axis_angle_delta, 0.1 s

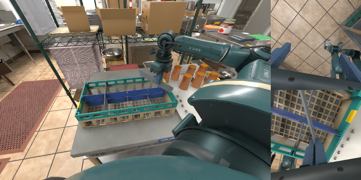R 354 -432 182, 1 -1 -100, 5 -100 1, 2. L 374 433 257, 0 0 -100, 0 -100 0, 110. Base. Head -40 42. Camera 93 -54 516, 57 -48 -67, -64 -77 0

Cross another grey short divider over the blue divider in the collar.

right position: 2.1 4.2 0.1; rotation: 0.03 0.04 -1.00 9.5; gripper: 0.0
left position: 0.0 0.0 0.0
